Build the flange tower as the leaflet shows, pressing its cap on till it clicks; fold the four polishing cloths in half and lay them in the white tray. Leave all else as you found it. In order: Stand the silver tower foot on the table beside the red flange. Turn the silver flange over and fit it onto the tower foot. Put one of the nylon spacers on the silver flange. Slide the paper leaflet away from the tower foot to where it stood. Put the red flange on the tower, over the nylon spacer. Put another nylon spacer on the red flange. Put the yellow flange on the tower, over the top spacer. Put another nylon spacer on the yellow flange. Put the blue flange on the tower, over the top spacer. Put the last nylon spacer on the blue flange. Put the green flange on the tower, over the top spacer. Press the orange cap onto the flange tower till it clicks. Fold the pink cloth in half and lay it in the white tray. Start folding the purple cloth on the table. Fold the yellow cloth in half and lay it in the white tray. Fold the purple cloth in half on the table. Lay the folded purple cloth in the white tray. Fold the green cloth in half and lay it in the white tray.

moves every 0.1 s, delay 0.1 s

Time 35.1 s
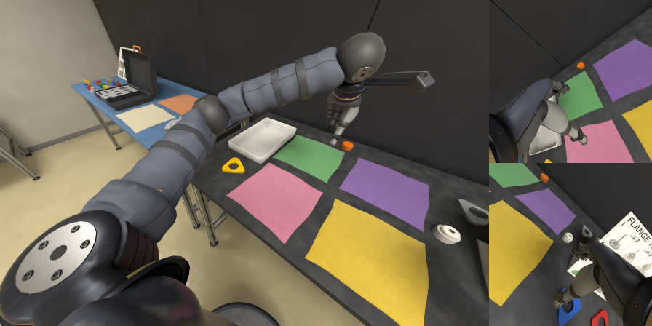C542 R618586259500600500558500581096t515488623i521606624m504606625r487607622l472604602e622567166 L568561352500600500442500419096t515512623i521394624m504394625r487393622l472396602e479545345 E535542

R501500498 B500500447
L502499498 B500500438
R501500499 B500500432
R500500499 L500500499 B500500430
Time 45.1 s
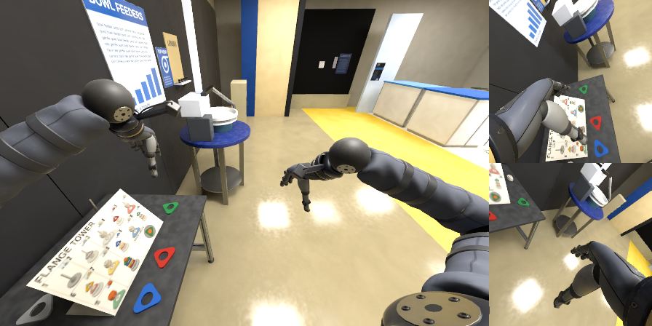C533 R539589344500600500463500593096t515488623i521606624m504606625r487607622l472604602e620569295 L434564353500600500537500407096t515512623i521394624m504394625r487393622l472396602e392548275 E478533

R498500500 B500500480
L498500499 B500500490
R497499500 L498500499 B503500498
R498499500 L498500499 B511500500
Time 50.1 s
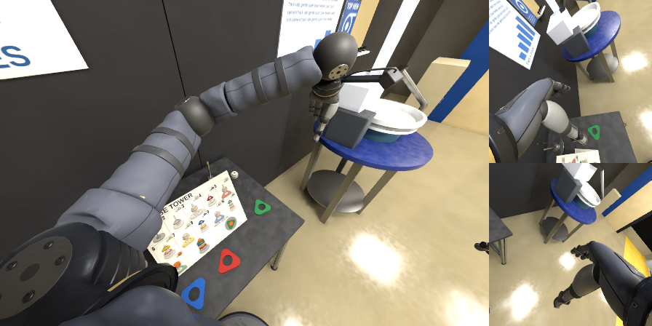C542 R615586270500600500551500586096t515488623i521606624m504606625r487607622l472604602e626567176 L557561358500600500449500414096t515512623i521394624m504394625r487393622l472396602e470545343 E530542

R500526500e499520497 L500525500e499524500
R500526500e499521498 L500525500e499524500
R500523500e500521499 L499523500e499522500
R499521499e500521500 L499522500e500522500
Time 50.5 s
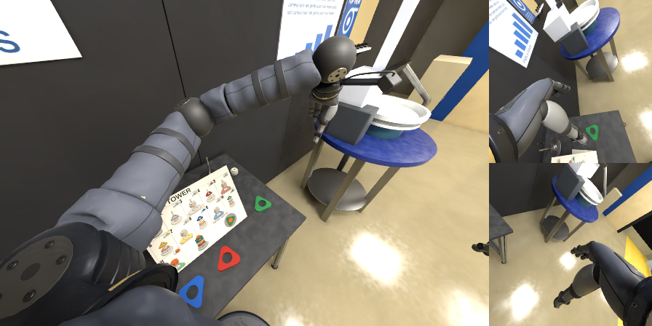C542 R615588270500600500551500586096t515488623i521606624m504606625r487607622l472604602e626567175 L557563357500600500449500414096t515512623i521394624m504394625r487393622l472396602e470545343 E530542

R499519499e500523501 L499520500e501521500
R500514500e501522503 L500514500e501517499
R500507500e501514504 L500507500e501509499
R500502500
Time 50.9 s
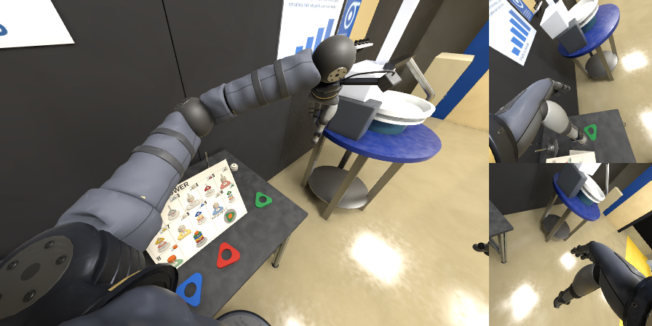C542 R615587269500600500551500586096t515488623i521606624m504606625r487607622l472604602e626567176 L557562358500600500449500414096t515512623i521394624m504394625r487393622l472396602e470545343 E530542

hold
hold
hold
L491503506500499500500
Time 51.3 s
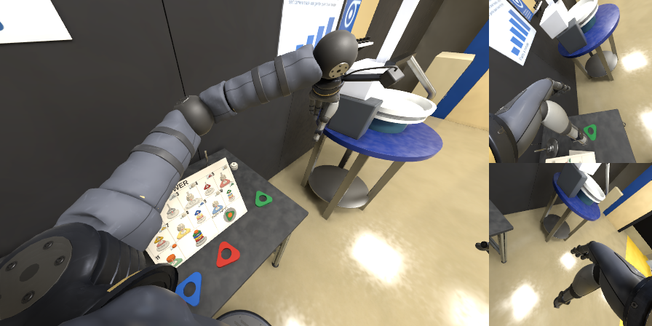C542 R615586269500600500551500586096t515488623i521606624m504606625r487607622l472604602e626567176 L557561358500600500449500414096t515512623i521394624m504394625r487393622l472396602e470544343 E530542

L482505512500497500500
L471507518500496500500
L464508522500495500500
L461509524500494500500
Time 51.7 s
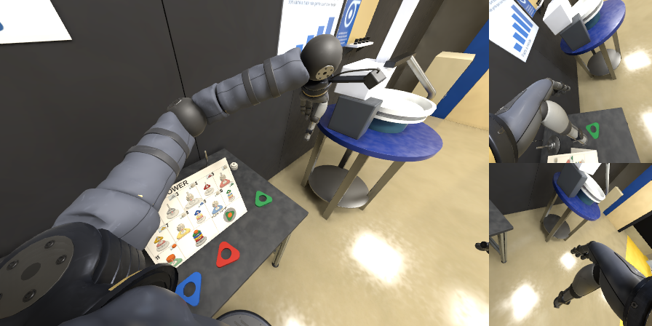C542 R615586269500600500551500586096t515488623i521606624m504606625r487607622l472604602e626567176 L550563362500600500452500412096t515512623i521394624m504394625r487393622l472396602e463546345 E530542

L461509524500494500500
L462510523500495500500e465505499
Re500500499 L463510523500495500500
L463509524500494500500
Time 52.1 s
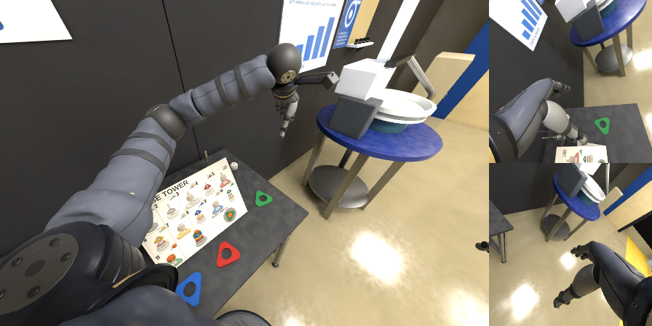C542 R615585269500600500551500586096t515488623i521606624m504606625r487607622l472604602e626567176 L533567373500600500460500408096t515512623i521394624m504394625r487393622l472396602e448549345 E530542

L462509523500494501500
L462510523500494501500
L462509524500494500500
L462509524500494500500
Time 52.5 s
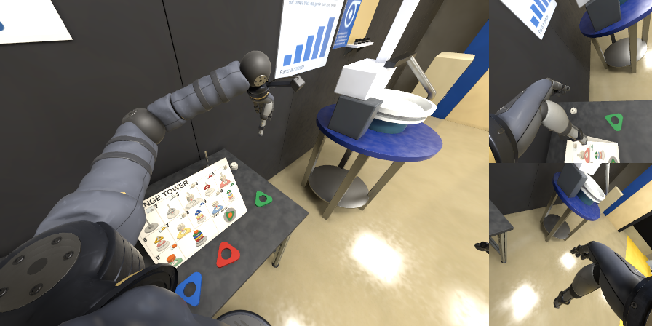C542 R615586269500600500551500586096t515488623i521606624m504606625r487607622l472604602e626567176 L517571383500600500468500405096t515512623i521394624m504394625r487393622l472396602e435552344 E530542

L462510524500495500500
L462509523500495500500
L462509523500494500500
L463510523500494500500
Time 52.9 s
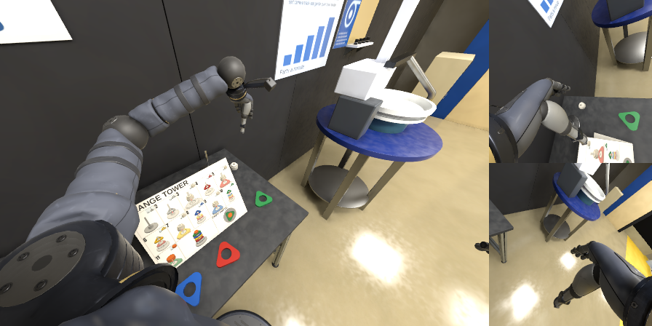C542 R615586269500600500551500586096t515488623i521606624m504606625r487607622l472604602e626567176 L501575394500600500476500403096t515512623i521394624m504394625r487393622l472396602e424555340 E530542

L463511523500494500500r500502500l500501501
L464514523500494500500t500494502i500503501m500502500
L467519522501495500500t500497501m500503500r500503500l500502501e486502493
L469524521501495501500t500496501i500504501m500505500r500504500l500502501
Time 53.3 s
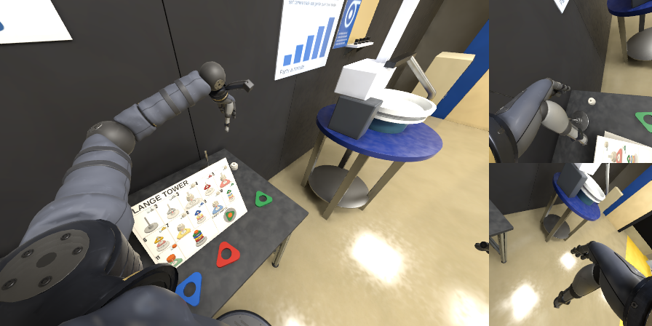C542 R615586269500600500551500586096t515488623i521606624m504606625r487607622l472604602e626567176 L484580404500600499485499401096t515511623i521395624m504394625r488395622l472397603e417557337 E530542

L470527520500495501500t500494501i500505501m500503500r500507500l500505503
L471530519500495500500t500480503i500511502m500506500
L472530519500495500500t500496500i500505500m500505500r500505500l500502501
L472530519500495500500t500500499m500505500r500505500l500503501
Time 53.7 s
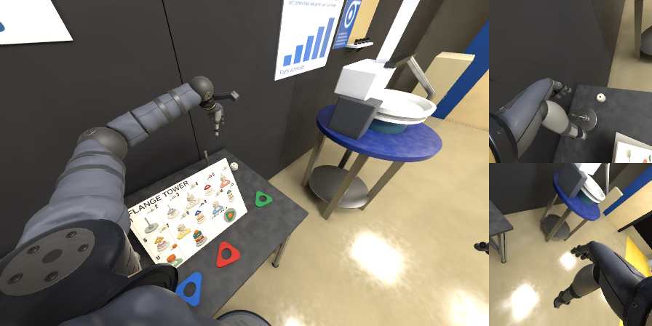C542 R615586269500600500551500586096t515488623i521606624m504606625r487607622l472604602e626567176 L471592414500600500492500400086t515502625i521402626m504399625r488401622l472401605e412560334 E530542

L471529519501495500500t500505498i500499499m500505500r500505500
L471529519501495500500t500500499i500502499m500505500r500505500l500506503
L472529519501495500500t500494500i500507500m500505500r500505500l501508503
L472529519500495500500t500496500i500504500m500505500r500505500
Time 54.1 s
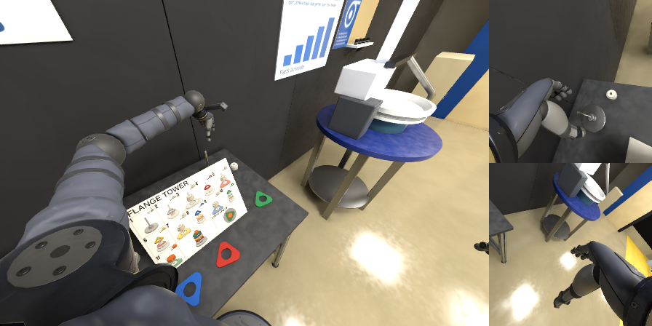C542 R615586269500600500551500586096t515488623i521606624m504606625r487607622l472604602e626567176 L459605422500600500500500400080t515500625i521406626m504406625r488407622l472404607e411564333 E530542

L473528519500495500500t500496500i500505500m500505500r500505500l500506501
L479522515501496500500t500496500i500504500m500505500r500505500
L487514509501497500500i500504500m500505500l500501500e503501502
L493506504t500496500i500503500
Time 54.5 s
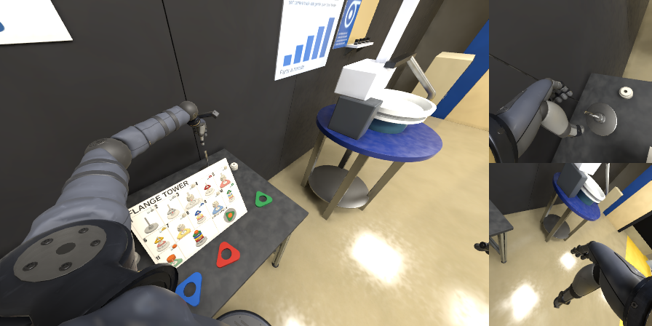C542 R615586269500600500551500586096t515488623i521606624m504606625r487607622l472604602e626567176 L448617430500600500506499400068t515495625i521412625m504412625r488413622l472413609e413567333 E530542

Lt500492500i500505500
Lt501481498i500510499m500505499
L500500500t500498500i500502500m500501500
L500502500i500499500r500502500l500502500
